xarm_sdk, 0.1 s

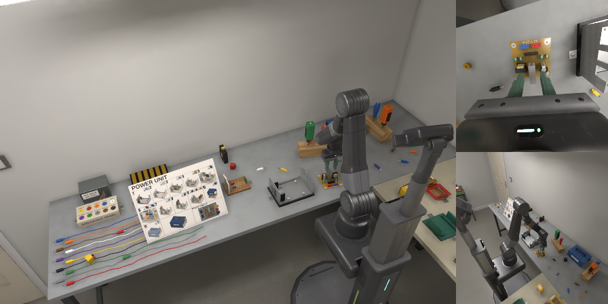R 402 -95 87, 0 0 -100, 15 99 0, 34. Base. Camera -722 775 1470, 71 -20 -67, -34 -94 -8
arm.set_servo_cartesian([401.6, -95.0, 87.1, -180.0, 0.0, 171.2])
arm.set_gripper_position(259)
base.move(0.0, 0.0, 0.0)

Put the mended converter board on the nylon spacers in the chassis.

arm.set_servo_cartesian([401.4, -94.9, 66.6, -180.0, 0.1, 171.3])
base.move(0.0, 0.1, 0.0)
